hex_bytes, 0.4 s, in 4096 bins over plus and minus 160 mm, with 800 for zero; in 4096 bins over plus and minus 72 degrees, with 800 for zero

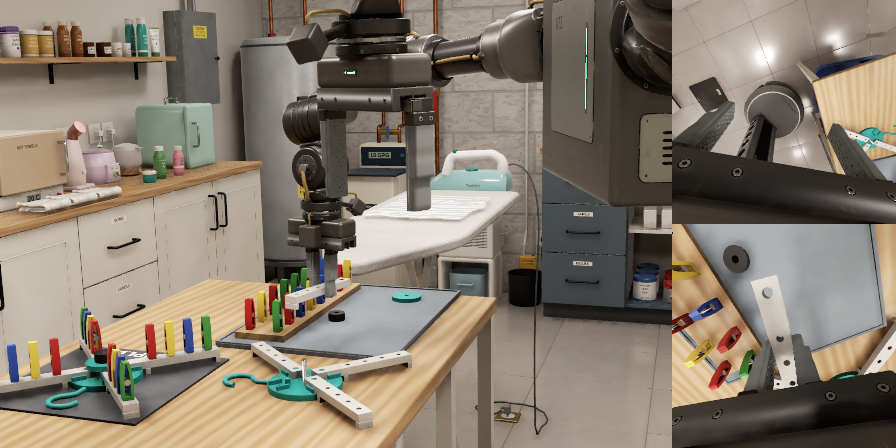R -35 375 1490, -2 100 -2, 83 0 -55, 21. L 32 114 812, 0 100 0, -58 0 81, 110. Base. Camera 469, -1 17 98, 100 3 0

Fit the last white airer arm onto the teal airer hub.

36991C83C8067F2914FFF800800800800800800000800800800
